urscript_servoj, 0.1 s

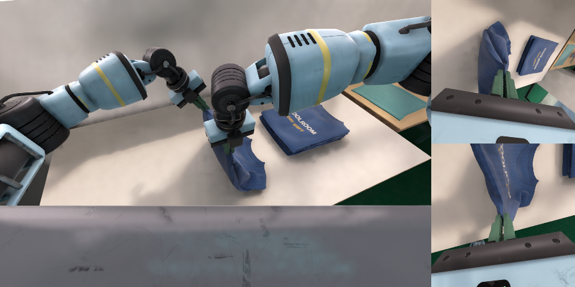R joints 114 17 -108 110 -84 77 71, 374 -39 1044, 8 -6 -99, 33 -94 9, 4. L joints 86 25 -76 77 -88 66 -112, 562 38 1042, 13 -53 -84, 31 -78 54, 4. Torso joints 514. Base. Head 0 52. Camera 92 0 1432, 62 0 -79, 0 -100 0
servoj([1.9934, 0.2937, -1.8791, 1.9217, -1.4746, 1.3363, 1.2426]) # right
rq_move(245) # right
servoj([1.4962, 0.4352, -1.3305, 1.3481, -1.5360, 1.1479, -1.9552]) # left
rq_move(247) # left
set_torso([0.514])
set_base([0.000, 0.000, 0.0000])
set_head([-0.0004, 0.9077])

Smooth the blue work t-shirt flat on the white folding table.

servoj([2.0020, 0.3365, -1.9050, 1.9361, -1.4740, 1.3212, 1.2180]) # right
rq_move(251) # right
servoj([1.4981, 0.3779, -1.3358, 1.2888, -1.5417, 1.1409, -1.9698]) # left
rq_move(254) # left
set_torso([0.515])
set_base([-0.005, 0.014, 0.0041])
